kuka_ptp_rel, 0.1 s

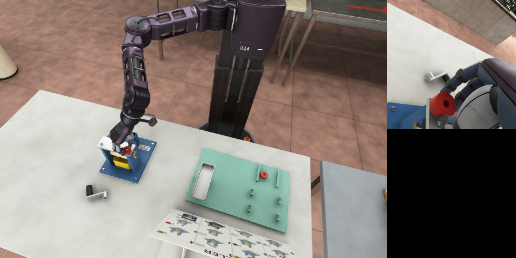R joints 92 65 -109 83 56 -56 75, 553 -440 168, 1 1 -100, 76 -65 0, 16, tips 10 26 104, 23 58 106, 3 50 104, -8 34 49, -18 34 44. Torso joints 757. Base. Camera 960 -181 860, -60 -3 -80, -9 100 3

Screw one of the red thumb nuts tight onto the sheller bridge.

PTP_REL {A1 0.03, A2 0.01, A3 0.00, A4 0.10, A5 -0.05, A6 -0.08, A7 0.07}
GRIP(3.9)
SET_thumb({thumb_x -0.2, thumb_y -3.7, thumb_z 0.3})
SET_index({index_x -0.2, index_y 2.3, index_z 1.0})
SET_middle({middle_x -0.6, middle_y 2.1, middle_z 0.2})
SET_little({little_x 0.0, little_y 1.4, little_z -1.3})
